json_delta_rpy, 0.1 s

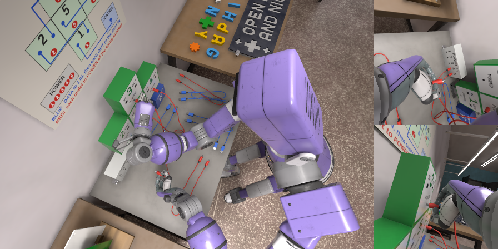R 474 -306 322, 0 -79 -61, -43 -55 71, 2, tips 18 34 106, 19 57 108, 7 45 64, -10 43 57. L 465 -53 153, 5 -96 -27, -62 -25 75, 2, tips 17 -34 106, 18 -57 108, 7 -45 64, -10 -43 57. Base. Camera 384 115 1094, -7 -35 -93, -98 22 -1

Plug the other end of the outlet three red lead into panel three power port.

{"right": {"position": {"x": 0.2, "y": -1.1, "z": -1.7}, "grip": 0.00, "ring": {"ring_x": 0.0, "ring_y": -1.0, "ring_z": -0.1}}, "left": {"grip": 0.00}}
